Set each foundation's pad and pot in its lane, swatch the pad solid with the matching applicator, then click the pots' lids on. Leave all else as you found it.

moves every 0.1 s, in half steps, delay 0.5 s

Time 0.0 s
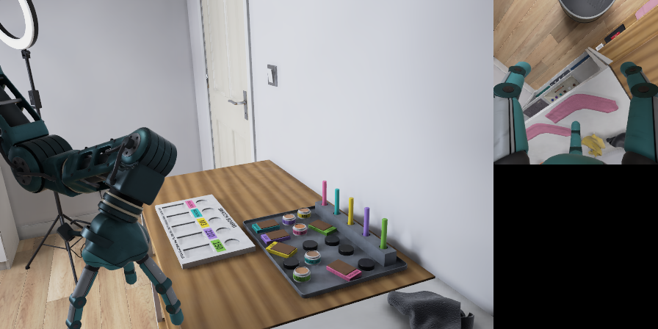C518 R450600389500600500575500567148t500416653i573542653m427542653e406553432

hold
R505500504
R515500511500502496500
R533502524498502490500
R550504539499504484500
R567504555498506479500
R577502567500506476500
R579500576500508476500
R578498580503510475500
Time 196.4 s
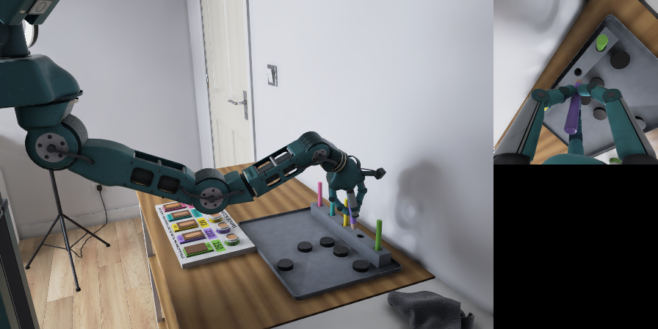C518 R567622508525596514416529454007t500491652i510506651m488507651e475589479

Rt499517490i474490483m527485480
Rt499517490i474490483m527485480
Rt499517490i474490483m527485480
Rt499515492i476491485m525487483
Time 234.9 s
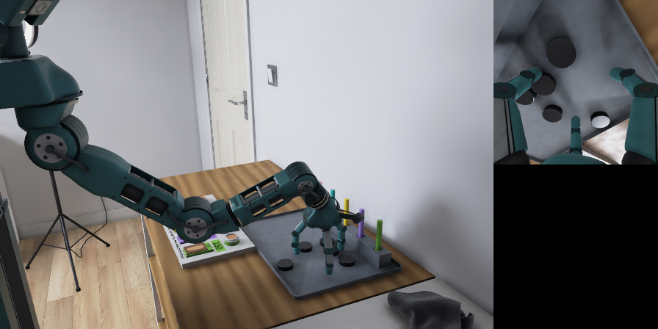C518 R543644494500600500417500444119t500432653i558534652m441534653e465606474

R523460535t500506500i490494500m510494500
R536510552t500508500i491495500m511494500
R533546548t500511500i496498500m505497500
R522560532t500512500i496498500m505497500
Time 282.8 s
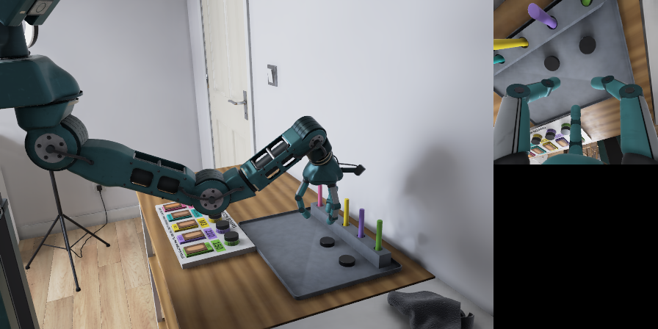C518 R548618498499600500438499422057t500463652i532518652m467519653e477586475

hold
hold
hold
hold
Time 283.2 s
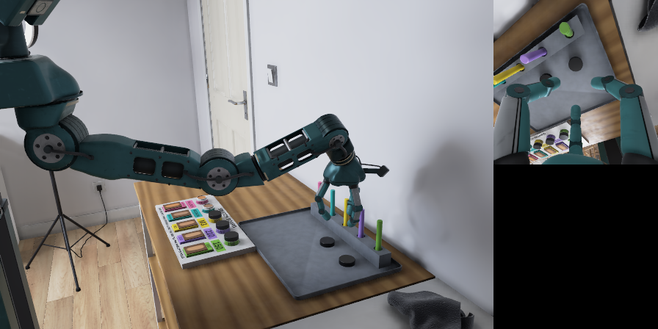C518 R556616492499600500435500424057t500463652i532518652m467519653e481576472

R500508500e500506500
R500524500e500522500
R500542500e500538500
R500552500e499546502
R500546500e499542502
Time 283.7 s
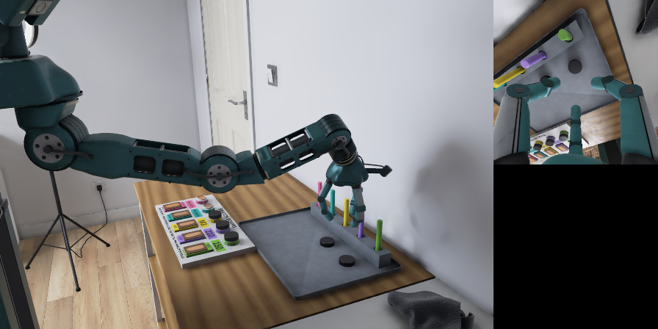C518 R557616491500600500435500424057t500463652i532518652m467519653e482574472

R500540500e500538500
R500536500e502538501
R500540500e502542501
R500544500e500544500
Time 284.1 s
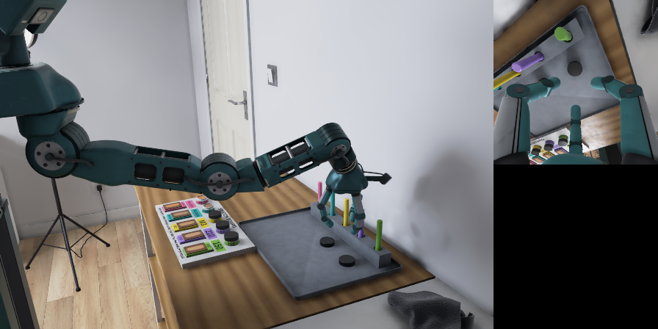C518 R557624491500600500435500424057t500463652i532518652m467519653e482581472

R500540500e500542500
R500528500e502536501
hold
hold
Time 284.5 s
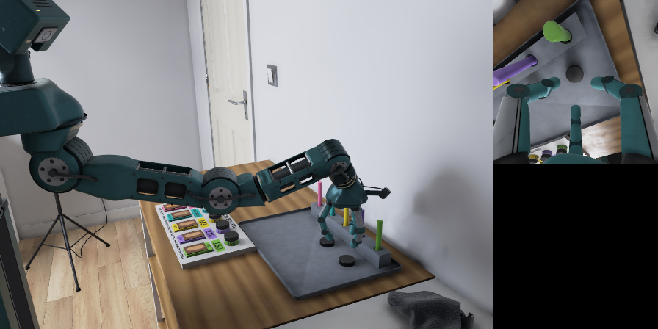C518 R557631491500600500435500424057t500463652i532518652m467519653e482587472

hold
hold
hold
R502508501t500501500i499500500m501499500
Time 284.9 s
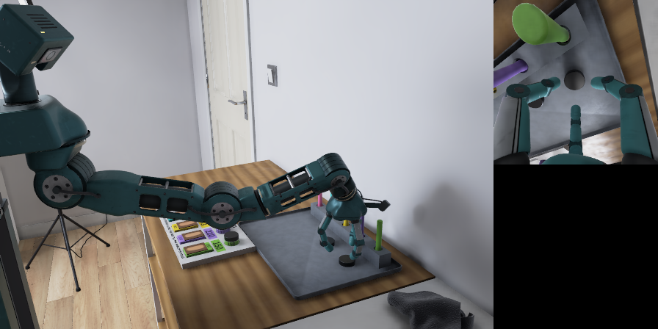C518 R557639491500600500435500424057t500463652i532518652m467519653e482596472

R504514500t500505499i494497499m507496498
R506524501t500501500i499499500m502499500
R504530500
R502530501498502499500
R502524501
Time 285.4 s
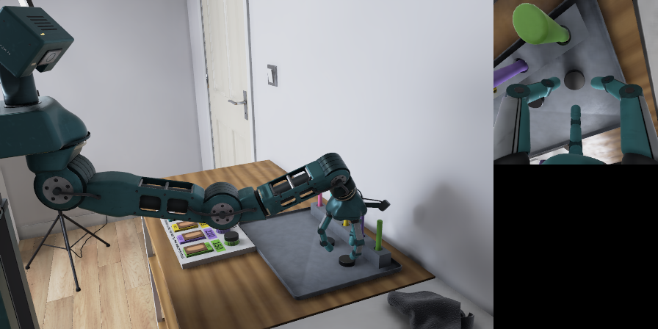C518 R557639491500600500435500424057t500463652i532518652m468519653e482596472

R502516501500500500500
R500508500
hold
hold
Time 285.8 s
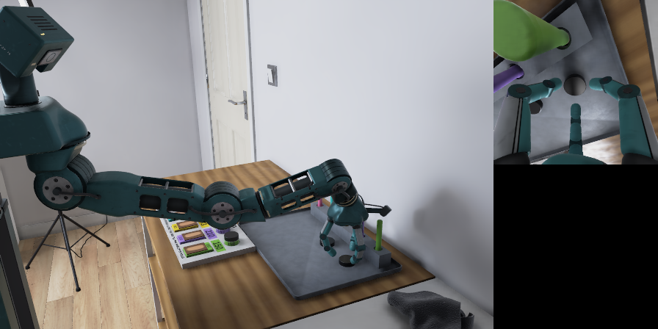C518 R558644491500600500435500424053t500465652i530517652m470517653e482597472

hold
Rt500505500i496498500m505497500
hold
Rt500505500m505497500
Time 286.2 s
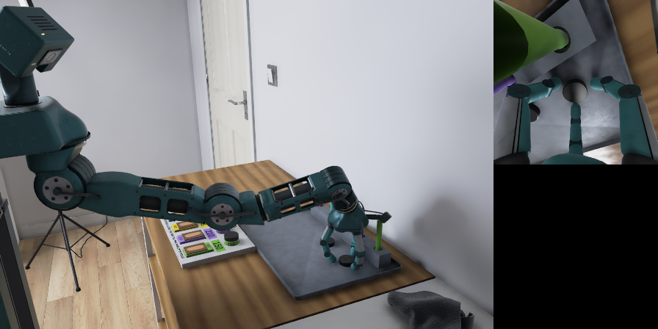C518 R559647491500600500434500424053t500465652i530517652m470517653e482597472

Rt500505500i496498500m505497500
Rt500505500i496498500m505497500
Rt500505500i496498500m505497500
Rt500499500i496498500m501500499
R500502500t500505498i494497498m507496497
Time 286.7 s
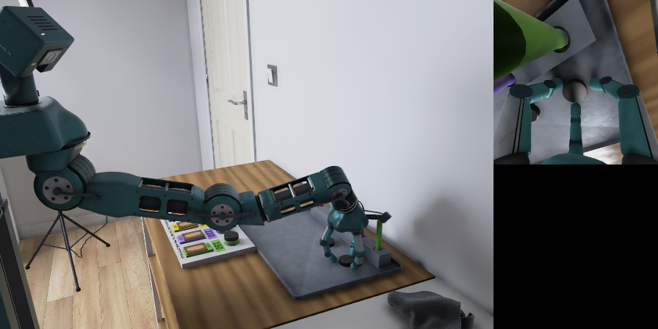C518 R558647491500600500434500424047t500468652i528516652m473516653e482597472

Rt500514494i485491493m518490491
Rt500522490i476486486m526485485
R497494501t500517493i482489490m521488489
R493480506500498500500t500515494i483490492m519489491
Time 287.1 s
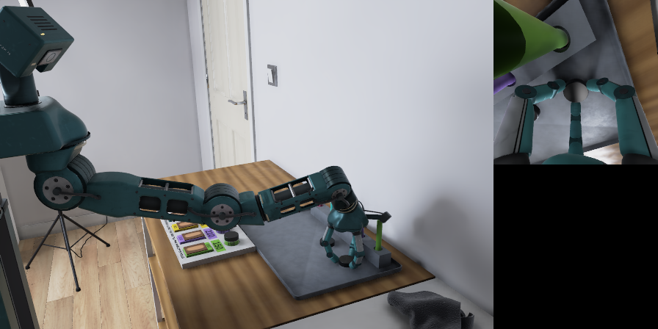C518 R558646491500600500434500424039t500472653i525514653m476514653e482597472

R477470520500494500500
R452468542500488500500
R430472560499486502500t500517493i482489491m520488489
R420480569499486502500t500519492i479488489m523486487
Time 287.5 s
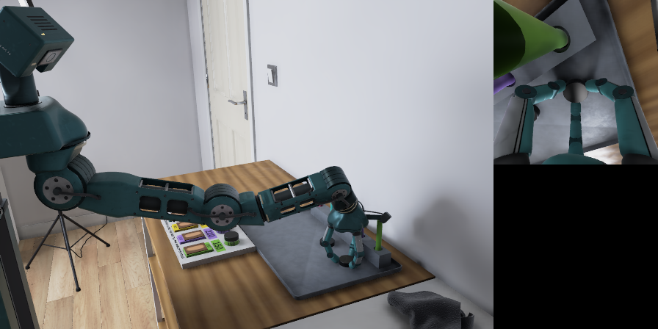C518 R558647491500600500434500424036t500473652i523513652m478513652e482597472

R418486572499484502500t500521491i477486488m525485486
R416492571499484502500t500522490i476486486m526484485
R416492571499484502500m526484485
R416492571501484503500m526484485
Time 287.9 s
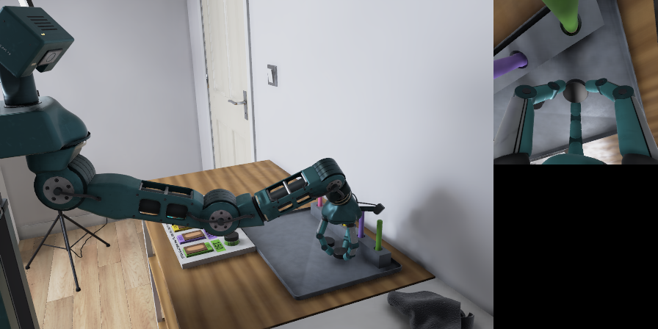C518 R552641497500600500439500421036t500473652i523513652m478513652e478607476

R417492574501484503500
R418492572500484500500
R416492571500484500500t500519492i479487489m523486488
R416494571501484503500t500521491i477486488m525485486
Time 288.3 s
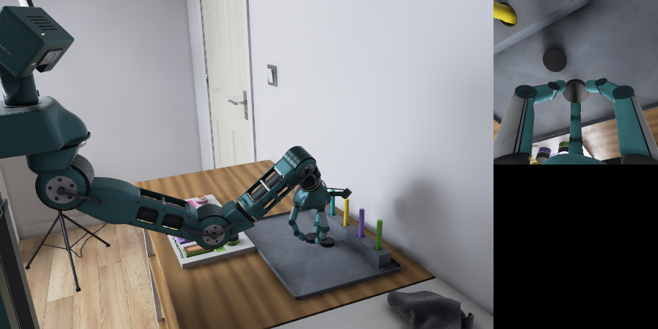C518 R534638512500600499448500415035t500474652i523513651m478513652e471618484

R418492572501484503500t500522490i476486487m526484485
R419492570499484502500t500516494i483489492m519488491
R419492570499484502500t500515494i484490492m518488491
R416492571500484500500i484490492m518488491
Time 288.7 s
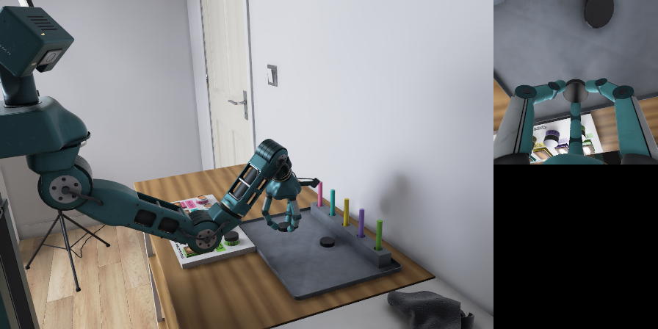C518 R517636527501600500459500409035t500474652i522513651m478513652e463624493

R416492571500484500500i483490492m519488491
R418492572502484501500m518488491
R419494570501486503500m518488491
R419494570500484500500m518487491
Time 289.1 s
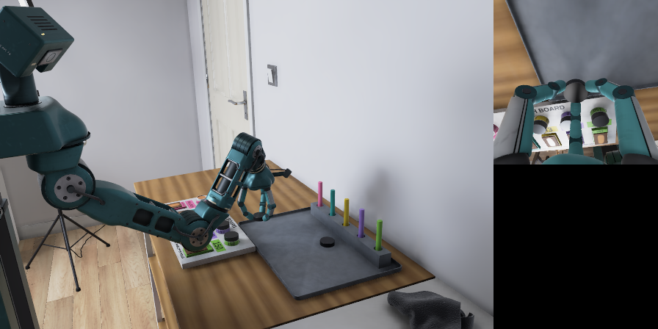C518 R499635542500600499470500405036t500473652i523513651m478513652e456626503

R422498568500484500500m518487491
R428504561502486501500m518487491
R442512550501490503500m518487491
R459518536500494500500i484489492m518487491
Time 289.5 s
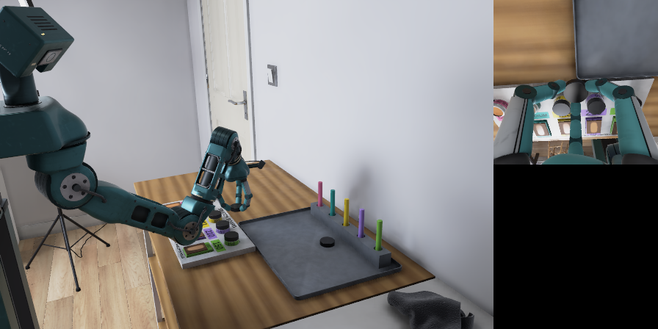C518 R483633555500600500480500402036t500473652i523513652m478513652e449627510

R477518520500496500500i484489492m518487491
R490512508i484489492m518487491
R497506501i484489492m518487491
Ri484489492m518487491
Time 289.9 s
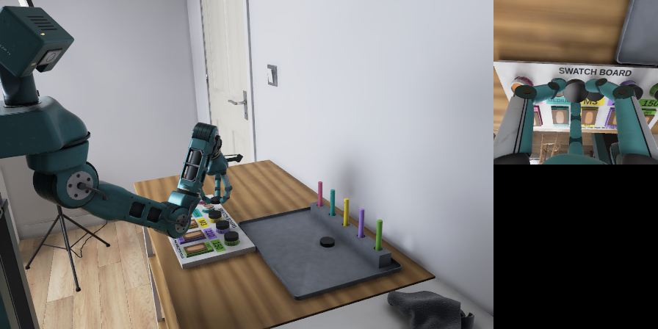C518 R465633571500600500491500400036t500473652i523513652m478513652e438626520

Ri484489492m518487491
R500500500i484489492m518487491
Ri484489492m518487491
Ri484489492m518487491
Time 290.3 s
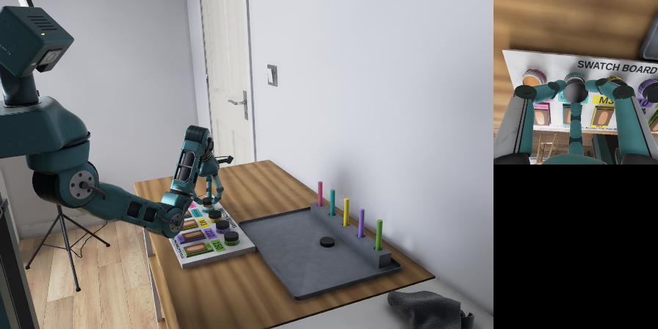C518 R461636575500600499494499400036t500473652i523513651m478513652e436627521

Ri484489492m518487491
R500502500i484489492m518487491
R500504500i484489492m518487491
R500506500i484489492m518486491
R497510501i484489492m518486491
R497512501i484489492m518486491
R500510500i484489492m518486491
R501506498i484489492m518486491
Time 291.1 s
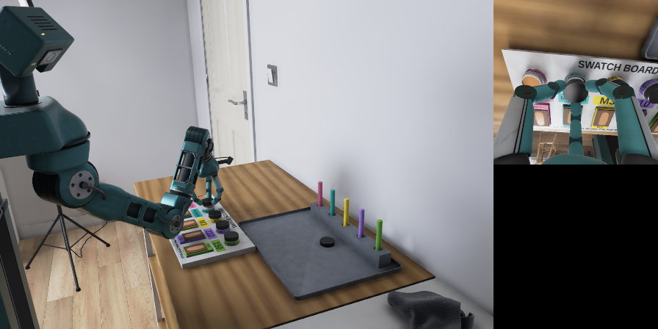C518 R461637575500600500494500400036t500473652i523513651m478513652e436628520

R501506498t500517493i483488491m519485489
Rt500519492i480487490m522484488
Rt500521491i478486488m524482485
R500504500t500522490i477485487m526482484
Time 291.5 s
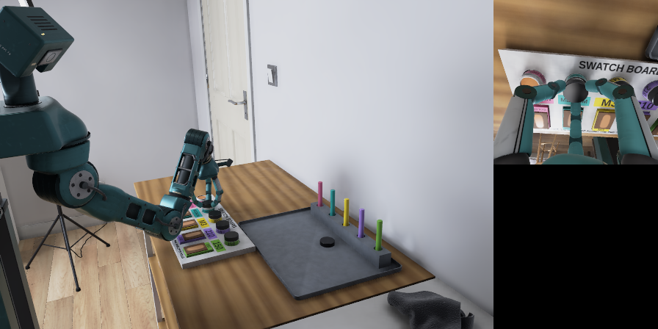C518 R460639575500600500494500400036t500473652i523513651m478513652e435629520

Ri477485487m525482484
Ri477485487m525481484
Rt500511496i488492495m514490494
R500504500500498500500t500500501i500500501m500500501
Rt500499500i501500500m499500500
Rt500499500i501501500m499501500
Rt500498499i501501500m499501499
